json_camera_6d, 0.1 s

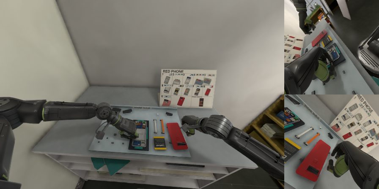R 242 203 535, 0 79 62, -7 -61 79, 5, tips 17 33 106, 18 61 108, 6 44 75, -10 40 66, -21 39 60. L -70 243 528, -1 79 61, -100 -5 6, 7, tips 18 -31 106, 18 -62 108, 6 -44 68, -10 -41 61, -21 -40 55. Base. Camera 557, 0 -79 -61
{"right": {"position": [0.242, 0.203, 0.535], "rotation": [-0.997, 0.041, -0.060, -0.073, -0.615, 0.785], "gripper": 0.005, "thumb": [0.017, 0.033, 0.106], "index": [0.018, 0.061, 0.108], "middle": [0.006, 0.044, 0.075], "ring": [-0.010, 0.040, 0.066], "little": [-0.021, 0.039, 0.060]}, "left": {"position": [-0.070, 0.243, 0.528], "rotation": [-0.078, 0.608, -0.790, -0.997, -0.053, 0.058], "gripper": 0.007, "thumb": [0.018, -0.031, 0.106], "index": [0.018, -0.062, 0.108], "middle": [0.006, -0.044, 0.068], "ring": [-0.010, -0.041, 0.061], "little": [-0.021, -0.040, 0.055]}, "base": [0.000, 0.000, 0.000]}

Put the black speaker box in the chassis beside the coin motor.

{"right": {"position": [0.242, 0.203, 0.535], "rotation": [-0.997, 0.041, -0.060, -0.073, -0.616, 0.785], "gripper": 0.005, "thumb": [0.018, 0.033, 0.106], "index": [0.018, 0.062, 0.108], "middle": [0.006, 0.044, 0.074], "ring": [-0.010, 0.040, 0.066], "little": [-0.022, 0.039, 0.059]}, "left": {"position": [-0.028, 0.253, 0.516], "rotation": [-0.070, 0.614, -0.786, -0.998, -0.049, 0.050], "gripper": 0.003, "thumb": [0.017, -0.033, 0.105], "index": [0.018, -0.059, 0.107], "middle": [0.006, -0.044, 0.068], "ring": [-0.010, -0.041, 0.061], "little": [-0.021, -0.040, 0.056]}, "base": [0.000, 0.000, 0.000]}
